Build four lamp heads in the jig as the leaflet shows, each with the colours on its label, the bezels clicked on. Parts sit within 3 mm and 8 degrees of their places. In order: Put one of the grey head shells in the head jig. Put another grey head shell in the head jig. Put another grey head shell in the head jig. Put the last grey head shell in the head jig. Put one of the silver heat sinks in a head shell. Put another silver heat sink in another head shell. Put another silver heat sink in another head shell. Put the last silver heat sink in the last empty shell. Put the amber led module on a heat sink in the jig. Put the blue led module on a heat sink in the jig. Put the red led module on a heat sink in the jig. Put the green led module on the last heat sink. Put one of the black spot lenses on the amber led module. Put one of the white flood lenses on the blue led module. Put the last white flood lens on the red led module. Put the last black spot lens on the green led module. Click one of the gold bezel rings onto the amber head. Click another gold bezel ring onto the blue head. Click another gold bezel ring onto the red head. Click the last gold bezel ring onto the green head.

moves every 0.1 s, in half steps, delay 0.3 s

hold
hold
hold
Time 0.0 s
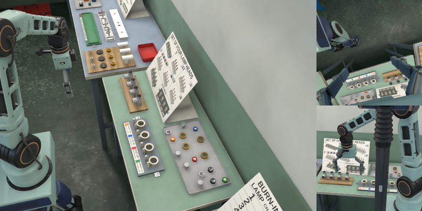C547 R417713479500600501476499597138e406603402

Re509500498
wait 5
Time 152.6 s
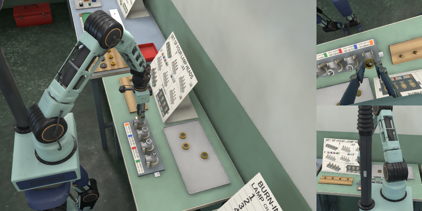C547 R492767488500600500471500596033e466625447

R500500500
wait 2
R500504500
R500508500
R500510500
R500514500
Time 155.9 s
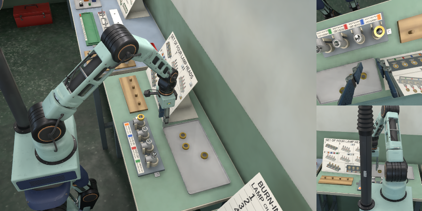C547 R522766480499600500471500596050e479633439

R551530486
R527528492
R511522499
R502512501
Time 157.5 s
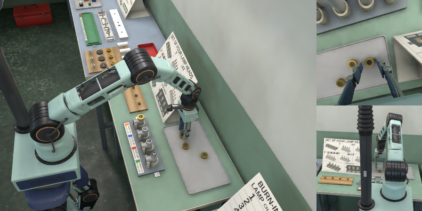C547 R544782474500600500471500596050e493652437

hold
hold
R500500500500502500473
hold
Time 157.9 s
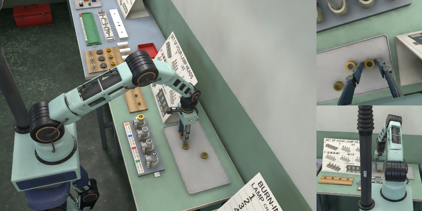C547 R545785474500600500471500596050e494654437

hold
hold
hold
hold
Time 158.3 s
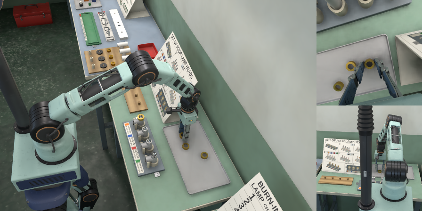C547 R545785474500600500472500596035e494655438

hold
hold
R500488500
R498476499
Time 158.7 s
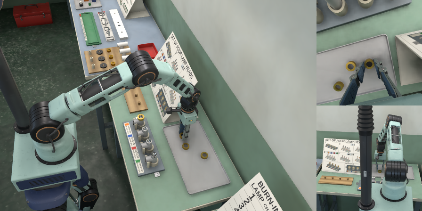C547 R545785474500600500472500596033e494655438

R488464499
R473458499
R447452497
R423452494
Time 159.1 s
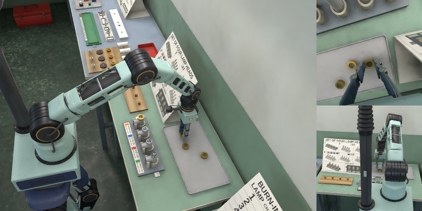C547 R544782474500600500472500596033e493653437

R411454491
R411456491
R411460493
R411462493
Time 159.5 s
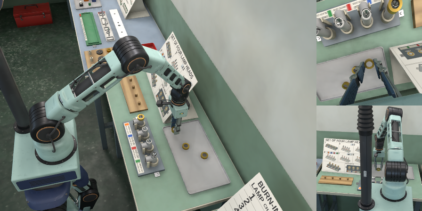C547 R531772473501600500472500596033e486640436

R411466493
R417474493
R431492494
R452506496e486490498
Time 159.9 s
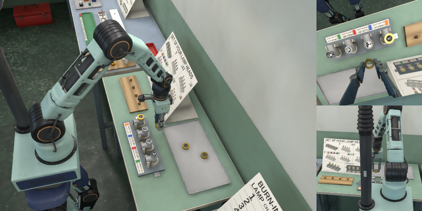C547 R511763471501600500472500596033e474626435

R474516497
R490518499
R498514501
R502506501
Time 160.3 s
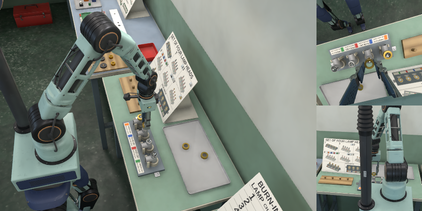C547 R498762470500600500472500596033e466620434

hold
hold
hold
R500502500
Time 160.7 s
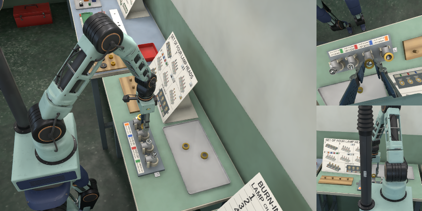C547 R497764470500600500472500596033e467621435

R500504500
R500508500
R500510500
R500510500
R500508500
